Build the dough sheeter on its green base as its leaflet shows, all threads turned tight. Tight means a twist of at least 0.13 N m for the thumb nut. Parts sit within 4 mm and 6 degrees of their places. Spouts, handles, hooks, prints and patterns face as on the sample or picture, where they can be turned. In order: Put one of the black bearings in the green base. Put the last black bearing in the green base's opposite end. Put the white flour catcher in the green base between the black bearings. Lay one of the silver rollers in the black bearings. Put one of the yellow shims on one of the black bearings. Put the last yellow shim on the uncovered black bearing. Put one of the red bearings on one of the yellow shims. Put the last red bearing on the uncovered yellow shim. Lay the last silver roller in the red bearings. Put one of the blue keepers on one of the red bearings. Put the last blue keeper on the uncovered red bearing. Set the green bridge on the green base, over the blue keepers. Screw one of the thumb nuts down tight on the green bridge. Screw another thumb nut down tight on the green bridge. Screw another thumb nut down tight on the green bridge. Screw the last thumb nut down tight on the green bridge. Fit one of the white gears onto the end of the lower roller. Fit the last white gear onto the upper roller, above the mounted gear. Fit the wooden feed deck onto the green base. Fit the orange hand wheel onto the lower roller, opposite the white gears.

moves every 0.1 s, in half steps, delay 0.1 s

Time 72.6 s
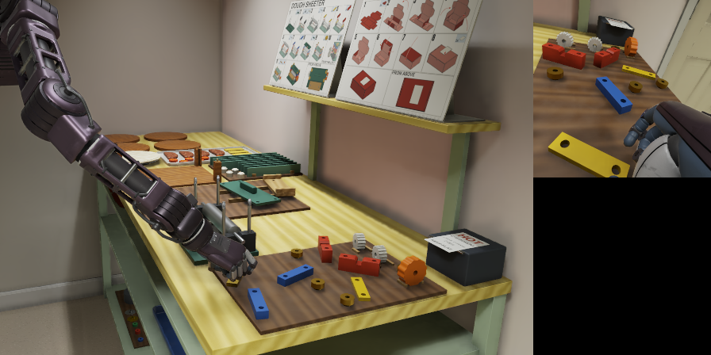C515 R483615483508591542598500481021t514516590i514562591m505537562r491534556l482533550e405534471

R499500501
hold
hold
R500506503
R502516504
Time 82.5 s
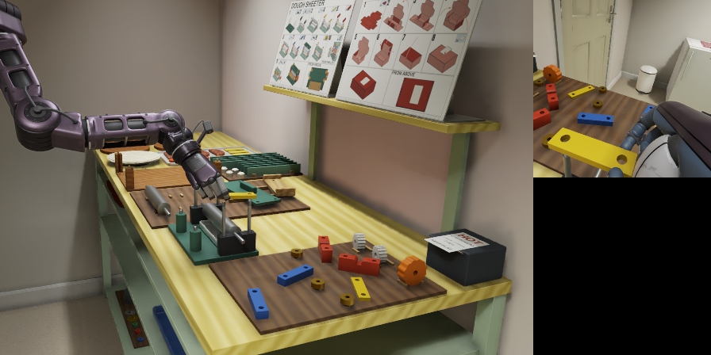C515 R476586516547586520540500408010t515523591i515554592m505538553r492536547l482535542e381546507

R499510501
R499510501
R499508501
R499504501
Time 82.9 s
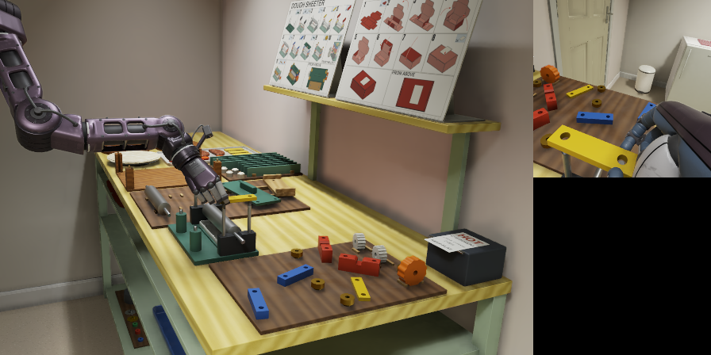C515 R476589516549585520538500407010t515523591i515554592m505538553r492536547l482535542e381547508

hold
hold
hold
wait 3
R499494501
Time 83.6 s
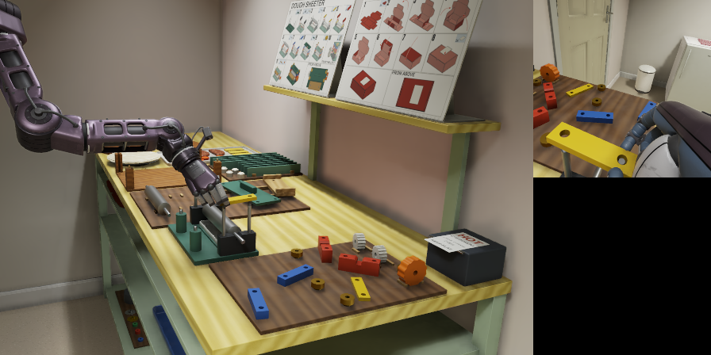C515 R476589516549585520538500407010t515523591i515554592m505538553r492536547l482535542e381547508

R499488501
R497488503
R497490503
R497492500
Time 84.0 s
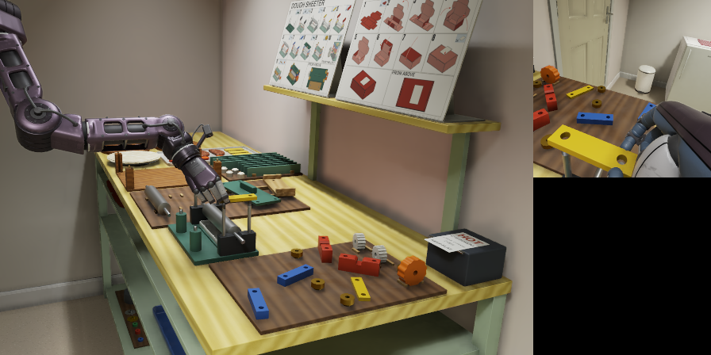C515 R476588516549585520538500407010t515523591i515554592m505538553r492536547l482535542e381547507

hold
R499498501
hold
hold
R500498503497494500500
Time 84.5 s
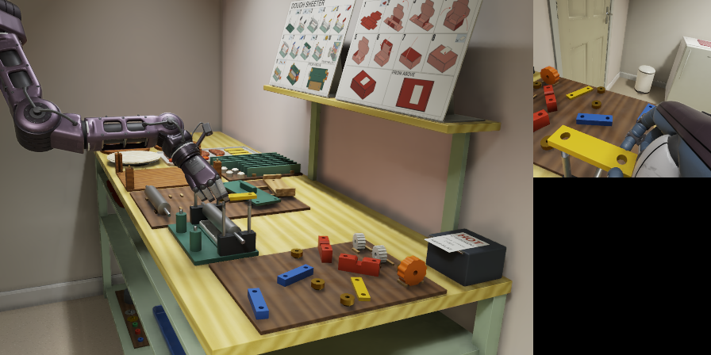C515 R476587516549585520538500407010t515523591i515554592m505538553r492536547l482535542e381546507

R500498503496490502500
R499502501497492503500
R499506501
R499506501
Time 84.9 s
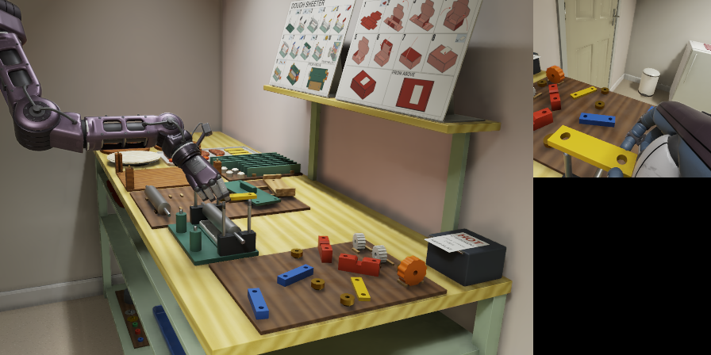C515 R476587516547586521542499409010t515523591i515554592m505538553r492536547l482535542e381546506

R499508501
R499508501
R497506503
hold
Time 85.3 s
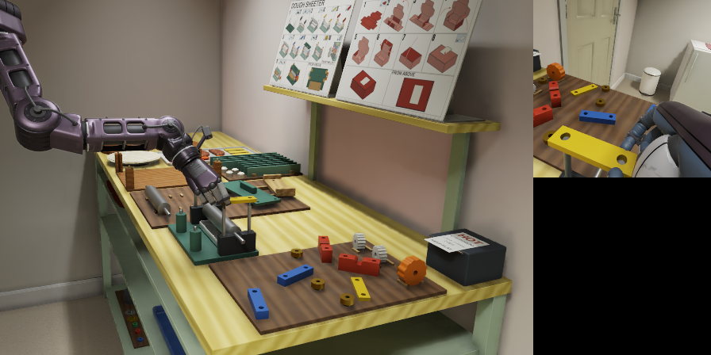C515 R477589516547586521543499410010t515523591i515554592m505538553r492536547l482535542e381546507

R499500501
hold
hold
R499512501
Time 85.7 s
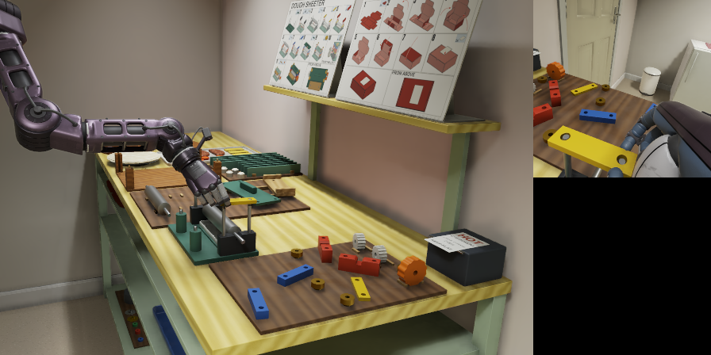C515 R476590516547586521543499410010t515523591i515554592m505538553r492536547l482535542e381546507

R499526501499500499500
R497540503
R499544504
R499548501e505508515
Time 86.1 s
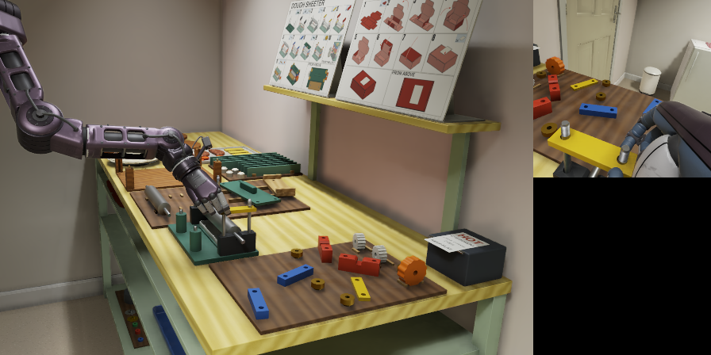C515 R477596516547586520543498410010t515523591i515554592m505538553r492536547l482535542e381548509

R499548501500500497500
R499540501
R497532503501498496500
R499522501502500494500
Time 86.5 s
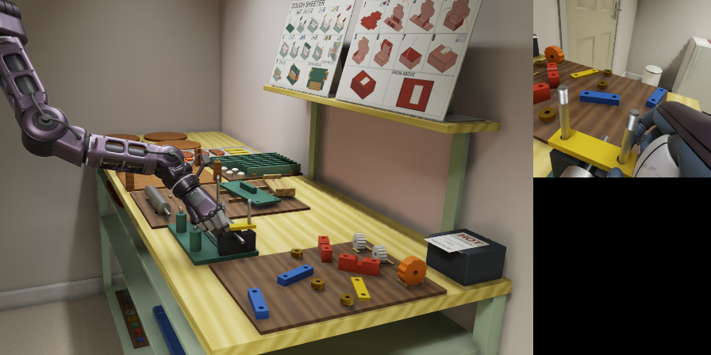C515 R477605516548585521543498410010t515523591i515554592m505538553r492536547l482535542e381550513

R497516500
R499508501501500499500
hold
Rt499507497i502491496
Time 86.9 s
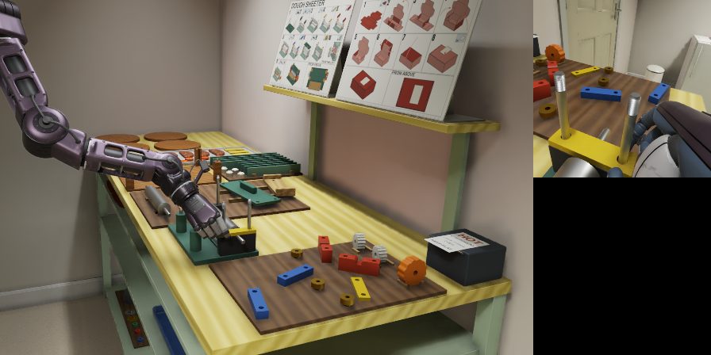C515 R477608516550584522543498410010t515523591i515554592m505538553r492536547l482535542e381552515

Rt499508496i502489495
Rt499507497i501491496
Rt500502499i500497499
Rt500499500i500501500
Rt500496501i500503500
Rt499494501i499505500
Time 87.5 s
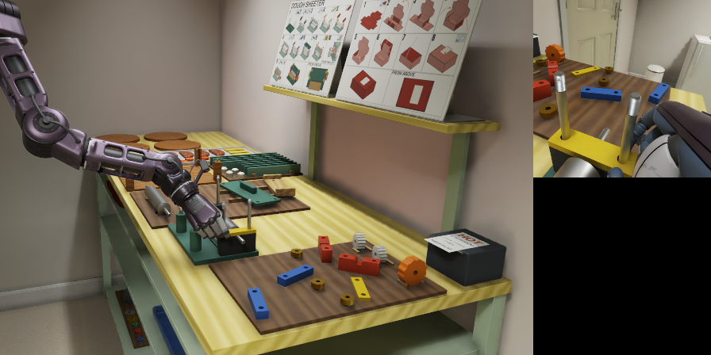C515 R477608516550584522543498410011t515523590i514554592m505538553r492536547l482535542e381552515

Rt499493500i499508499m500499504r500499503l500499503
Rt499497499i499505499m500500505
Ri500502500m500500505r500498506l501499505
R496496502t500501500m500500505r500499503l500499502
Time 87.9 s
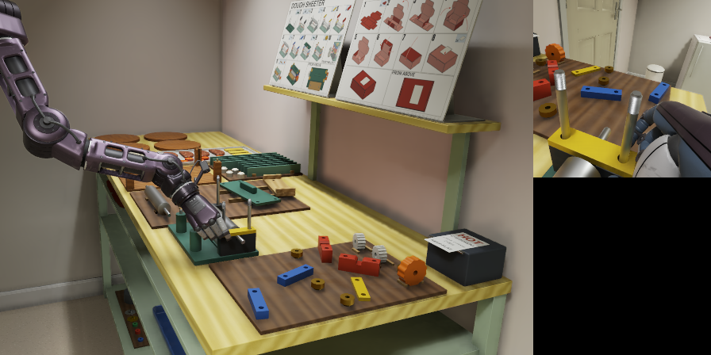C515 R477609516550584522543498410021t514516591i514562591m505537556r492535549l482534545e381552515

R497486500m500499504l500500501
R499470501m500499503r500500502l500500501
R499444501m500500502
R499424501m500500501
